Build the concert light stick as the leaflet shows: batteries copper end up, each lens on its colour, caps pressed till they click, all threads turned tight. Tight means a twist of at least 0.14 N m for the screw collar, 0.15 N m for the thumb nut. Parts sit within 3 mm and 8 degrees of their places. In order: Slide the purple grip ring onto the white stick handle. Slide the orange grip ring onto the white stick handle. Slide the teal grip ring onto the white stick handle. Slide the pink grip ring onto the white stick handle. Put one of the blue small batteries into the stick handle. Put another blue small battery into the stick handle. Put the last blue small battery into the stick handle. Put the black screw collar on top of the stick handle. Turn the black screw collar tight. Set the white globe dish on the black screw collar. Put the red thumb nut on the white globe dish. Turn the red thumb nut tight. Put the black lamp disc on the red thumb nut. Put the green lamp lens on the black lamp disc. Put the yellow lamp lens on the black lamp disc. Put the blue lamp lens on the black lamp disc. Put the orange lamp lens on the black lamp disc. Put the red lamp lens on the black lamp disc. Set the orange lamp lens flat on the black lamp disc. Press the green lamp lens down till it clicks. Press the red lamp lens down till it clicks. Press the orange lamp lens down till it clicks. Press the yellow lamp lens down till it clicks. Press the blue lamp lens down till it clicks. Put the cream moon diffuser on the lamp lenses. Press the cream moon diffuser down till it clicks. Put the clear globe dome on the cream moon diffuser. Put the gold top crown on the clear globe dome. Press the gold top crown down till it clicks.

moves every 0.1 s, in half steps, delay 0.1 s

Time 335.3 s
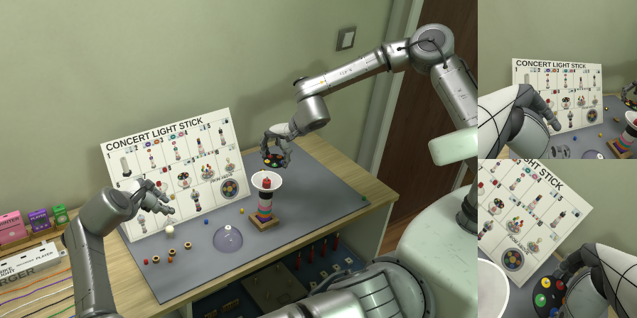C536 R533703528500600500432499573060t512513634i526588635m507590635r489546560e625607515 L461687454562571533547500412013t515470634i516429635m507453580r489457571e466666333

R478466416t500515498e464472471
R477484411t500515498e454478469
R479496418500498500500t500515498e452484470
R485508440t500515499
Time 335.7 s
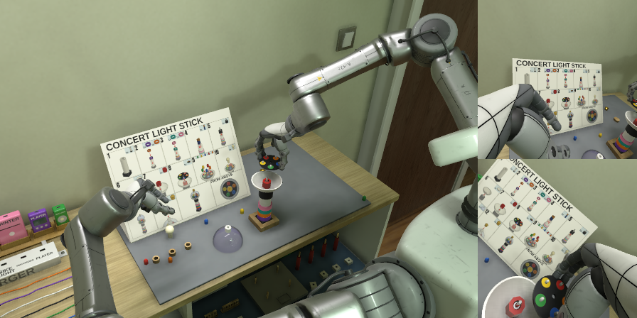C536 R528695511500600500432500573060t512513634i526588635m507590635r489547560e619599508 L461687454562571533547500412013t515470634i516429635m507453580r489457571e466666333

R493516465t500515499
R499512487t500516499
Rt500516498m500494499
Rt500516498
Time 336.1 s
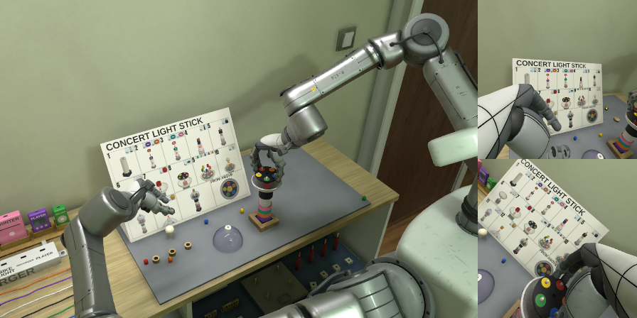C536 R525697502500600500431500573060t512513634i526587635m507590635r489547560e613598505 L461687454562571533547500412013t515470634i516429635m507453580r489457571e466666333

Rt500516498
Rt500515498
R504500500t500515498
R506504500497500501500t500515498
R504508500t500515499
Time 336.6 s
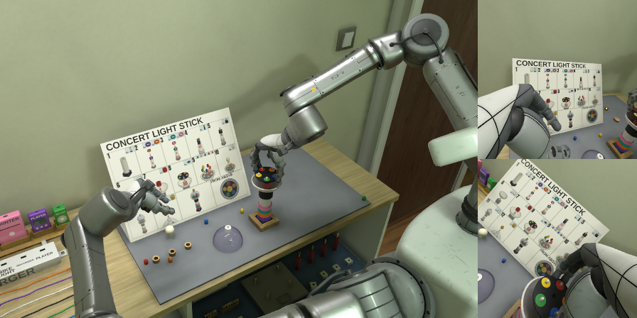C536 R525698502500600500431500573060t512513634i526588635m507590635r489547560e613598505 L461687454562571533547500412013t515470634i516429635m507453580r489457571e466666333

R504510500t500515499
R503510497t500515499
R503508497t500516498
Rt500516498
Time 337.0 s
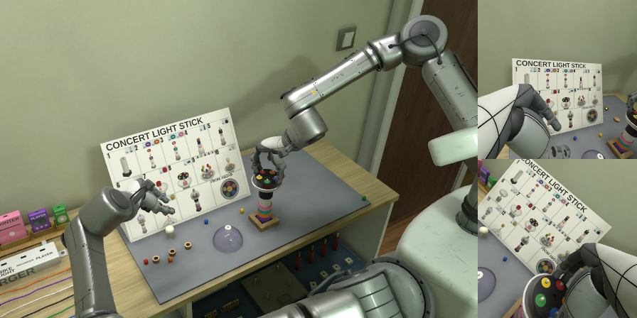C536 R526700502500600499431500573060t512513634i526587635m507590635r489547560e613600506 L461687454562571533547500412013t515470634i516429635m507453580r489457571e466666333

Rt500516498
Rt500515498
Rt500515498
Rt500512499i500494499m500495499
Rt500504500i500498500m500498500
Rt500499500i500501500m500501500
